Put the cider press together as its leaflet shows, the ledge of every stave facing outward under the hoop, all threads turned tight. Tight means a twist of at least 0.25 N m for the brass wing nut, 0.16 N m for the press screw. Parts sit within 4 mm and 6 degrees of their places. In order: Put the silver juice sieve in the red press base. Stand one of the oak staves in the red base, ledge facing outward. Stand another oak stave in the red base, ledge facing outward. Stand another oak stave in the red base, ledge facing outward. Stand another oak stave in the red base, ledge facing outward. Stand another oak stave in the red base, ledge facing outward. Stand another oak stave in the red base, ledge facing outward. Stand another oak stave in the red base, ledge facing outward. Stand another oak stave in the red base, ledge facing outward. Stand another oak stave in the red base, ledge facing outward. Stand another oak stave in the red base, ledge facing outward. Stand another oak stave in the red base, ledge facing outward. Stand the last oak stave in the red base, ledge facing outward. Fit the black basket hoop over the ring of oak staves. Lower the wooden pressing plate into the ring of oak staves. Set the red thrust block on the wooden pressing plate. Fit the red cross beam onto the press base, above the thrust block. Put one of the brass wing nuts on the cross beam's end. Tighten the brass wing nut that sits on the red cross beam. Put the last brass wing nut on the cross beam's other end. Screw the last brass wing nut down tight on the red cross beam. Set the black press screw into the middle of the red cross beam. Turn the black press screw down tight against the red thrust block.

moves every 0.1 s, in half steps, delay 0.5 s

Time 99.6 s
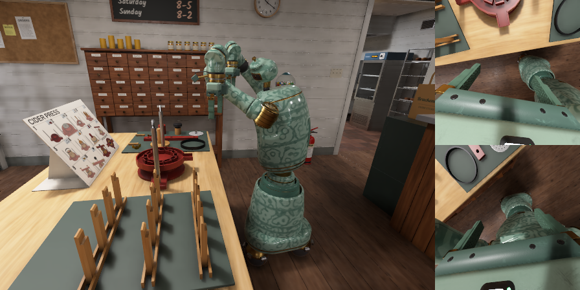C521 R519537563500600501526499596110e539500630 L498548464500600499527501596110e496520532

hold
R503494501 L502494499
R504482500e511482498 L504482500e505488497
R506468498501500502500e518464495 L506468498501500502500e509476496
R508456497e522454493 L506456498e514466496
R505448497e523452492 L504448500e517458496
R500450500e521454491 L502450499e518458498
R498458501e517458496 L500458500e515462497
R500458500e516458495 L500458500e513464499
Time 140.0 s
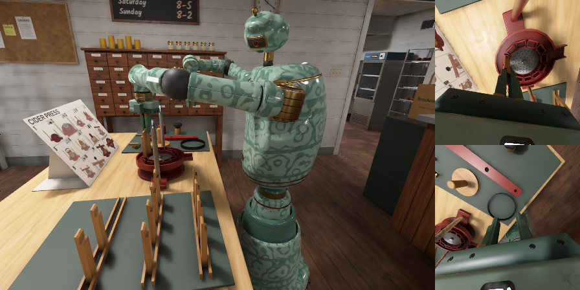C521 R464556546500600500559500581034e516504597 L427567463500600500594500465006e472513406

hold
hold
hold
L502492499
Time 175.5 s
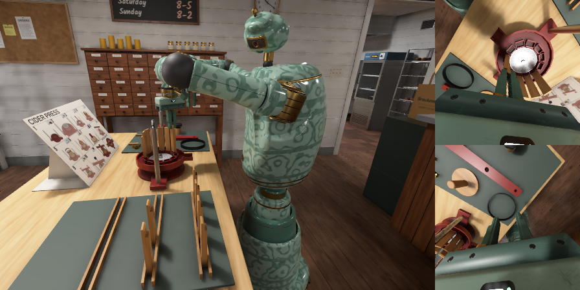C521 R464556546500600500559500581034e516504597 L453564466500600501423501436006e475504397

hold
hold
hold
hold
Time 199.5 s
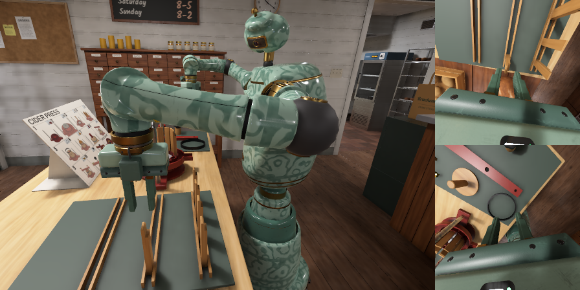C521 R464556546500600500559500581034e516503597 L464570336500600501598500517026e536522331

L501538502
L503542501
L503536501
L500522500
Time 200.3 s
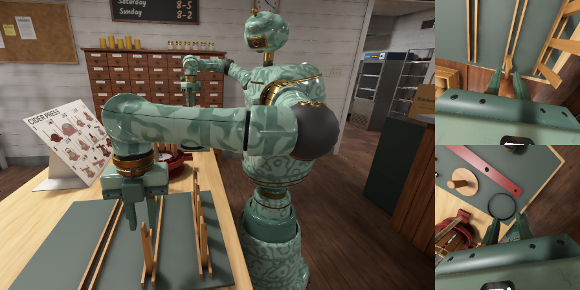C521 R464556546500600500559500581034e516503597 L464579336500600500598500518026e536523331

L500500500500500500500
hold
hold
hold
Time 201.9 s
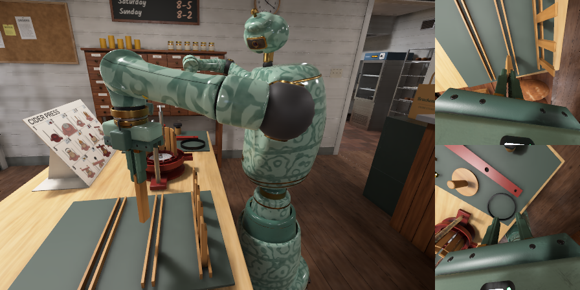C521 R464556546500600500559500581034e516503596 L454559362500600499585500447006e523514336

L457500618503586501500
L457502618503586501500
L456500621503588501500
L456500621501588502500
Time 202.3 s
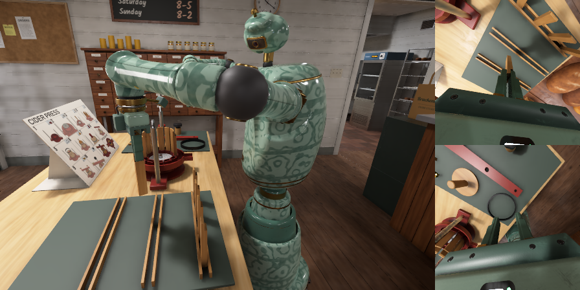C521 R464556546500600500559500581034e516503596 L446559386500600500542500409006e506509345

L460500619501584502500
L466502614503578501500
L477506598503558501500
L488508581501534502500
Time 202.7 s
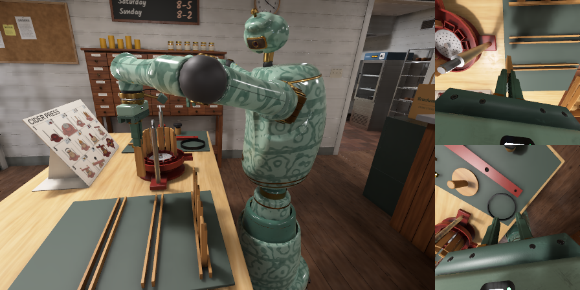C521 R464556546500600500559500581034e516503596 L436559412501600500476500403006e489506362

L497510566501516502500
L501510554
L503508531
hold
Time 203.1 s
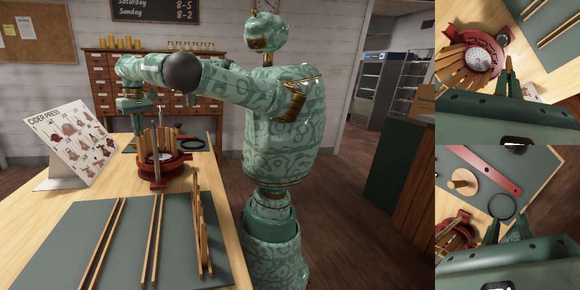C521 R464556546500600500559500581034e516503596 L429560436501600500428500431006e479504383

hold
hold
hold
L501502502
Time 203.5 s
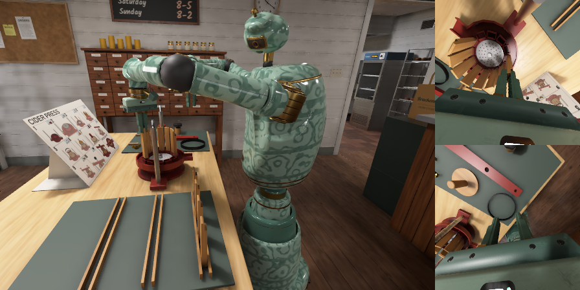C521 R464556546500600500559500581034e516503596 L429562447500600500423500436006e476505392

L498506501
L498506501
L500506500
L502508499
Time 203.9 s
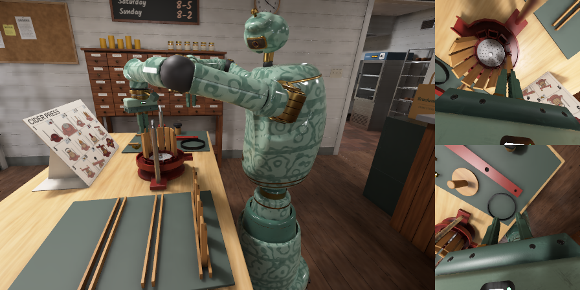C521 R464556546500600500559500581034e516503596 L429562447500600500423500436006e476505391

L502510499
L502510499
L503510501
L501508502
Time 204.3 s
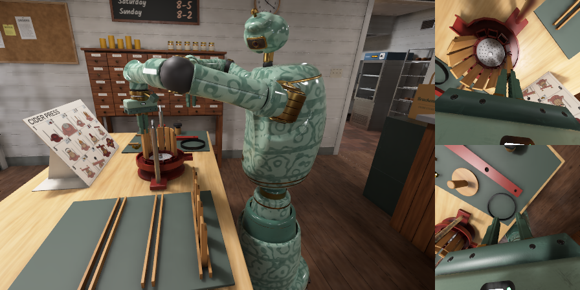C521 R464556546500600500559500581034e516503596 L429563448500600500423500436006e475506392

L500508500
L502510499
L502508499
hold
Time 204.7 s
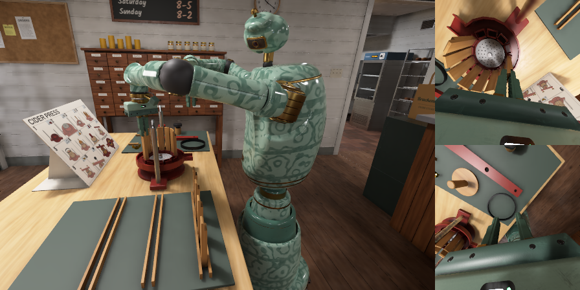C521 R464556546500600500559500581034e516503596 L429566448500600500423500436006e475508391

hold
L501500502500500500516
hold
L502500499
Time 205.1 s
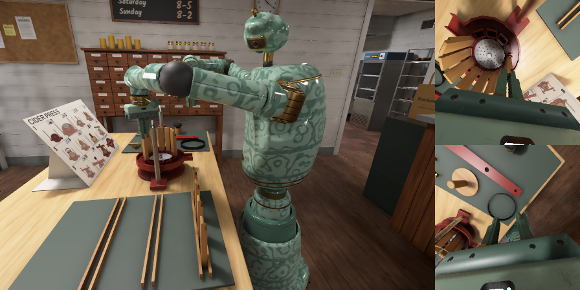C521 R464556546500600500559500581034e516503596 L429568448500600500423500436006e475509391

L502500499
L502494499
L502466499
L503432498
L512410490
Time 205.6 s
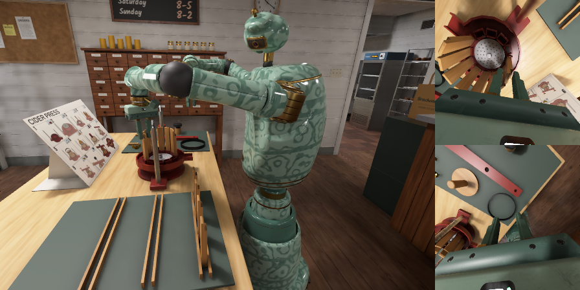C521 R464556546500600500559500581034e516503596 L429568448500600500423500436022e475509391

L527402476
L547408455
L565420439
L579446428
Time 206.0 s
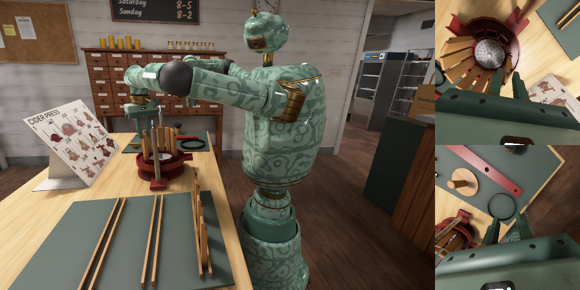C521 R464556546500600500559500581034e516503596 L429563448500600500423500436022e476505391

L587470418
L591488413
L591504416499500498500
L579536428
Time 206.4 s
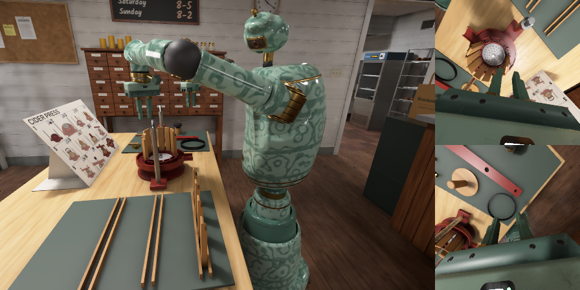C521 R464556546500600500559500581034e516503596 L437543440500600501423500436022e484493381

L565566442
L537576465
L513568487
L504540500
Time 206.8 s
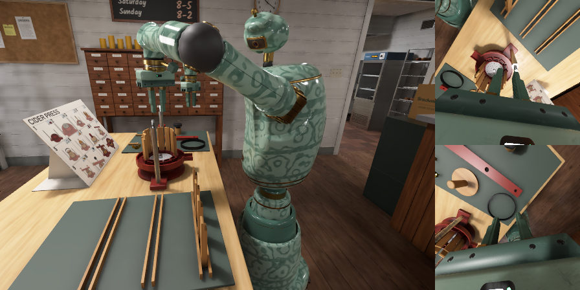C521 R464556546500600499559500581034e516503597 L455538423499600501423500436022e498493360

hold
hold
hold
L500500500 B499500501
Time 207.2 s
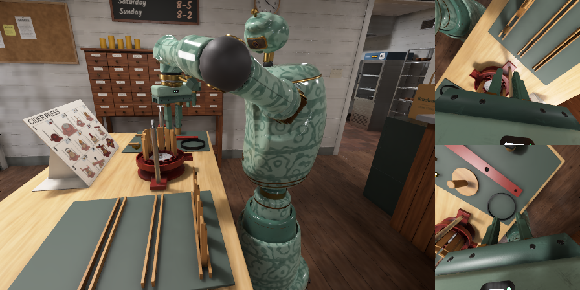C521 R464556546500600500559500581034e516503597 L466553412500600500423500436022e503502350

B495500511
B489499527
B484498540
B483498542
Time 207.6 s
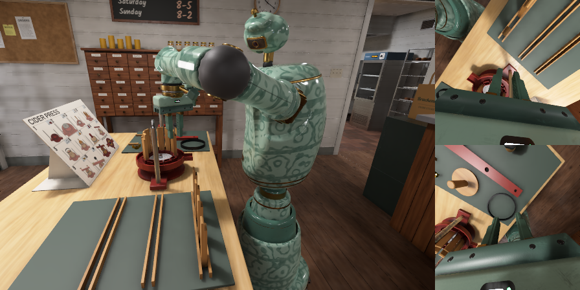C521 R464556546500600500559500581034e516503596 L467554412500600500423500436022e503503349

B486498532
B493499516
hold
hold
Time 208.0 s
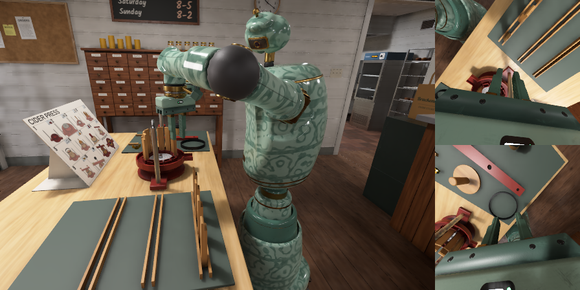C521 R463556539500600500553500585034e511503593 L475554405500600500428500430022e517503345

hold
hold
hold
hold
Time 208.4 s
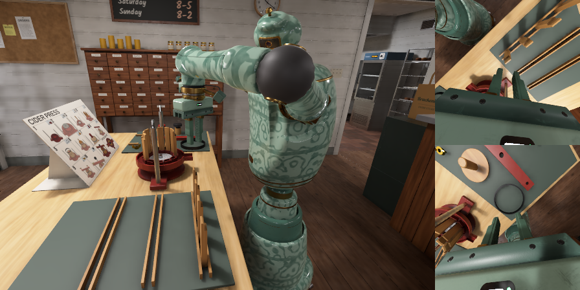C521 R463555533500600500548500588034e508503590 L483554400500600500433500426022e528503343

L500504500500470500504
L500508500500440500500
L500510500500422500500
L500512500500412500500
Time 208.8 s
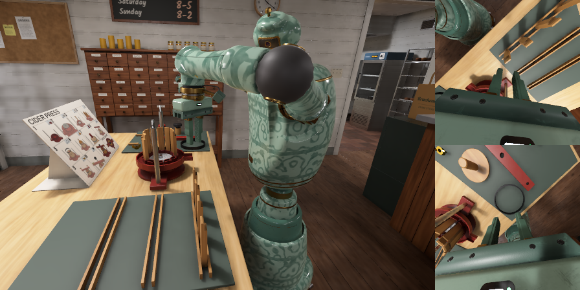C521 R462556533500600500548500588034e508503590 L483554400500600500433500426022e528503343

L501512502500408500500
L501512502500408500500
L500512500498408501500
L500512500498408501500
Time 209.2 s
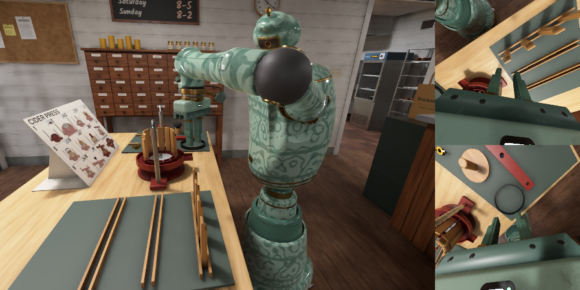C521 R462556533500600500548500588034e508503590 L483556400500600500465500406026e527505343

L500512500500408500500e500510496
L500512500500408500500
L500512500500408500500
L500514500500408500500
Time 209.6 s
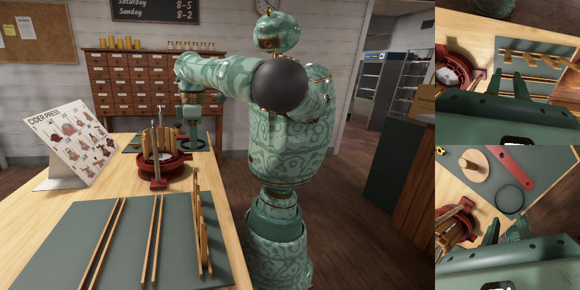C521 R462556533500600500548500588034e508503590 L482558400500600500526500403026e526508342

L500518500500408500500
L501524502500412500500
L501534502500436500500
L500542500500462500500
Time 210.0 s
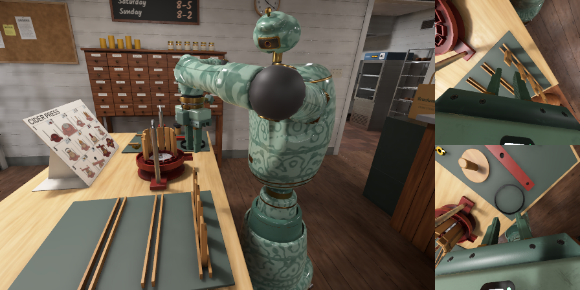C521 R462556533500600500548500588034e508503590 L482561400500600500582500443026e525511342

L502528499500482500500
hold
L501498502
hold
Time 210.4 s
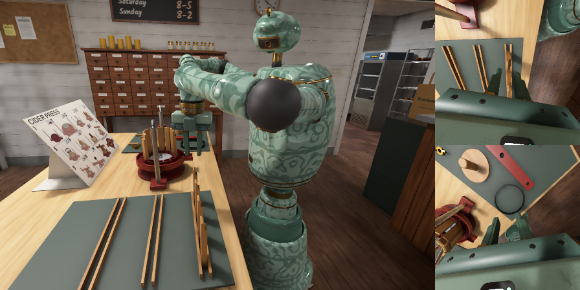C521 R462556533500600500548500588034e508503590 L482566401501600500600499507026e524517342

L500502500
L500518500501500502500
L501534502
L501540502
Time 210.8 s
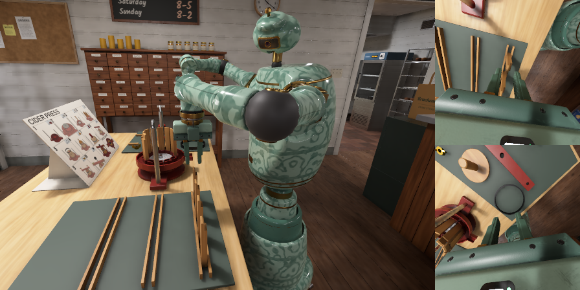C521 R462556533500600500548500588034e508503590 L482571400501600500598499519026e524519342

L501536502
L501520502
L503506501
L502500499
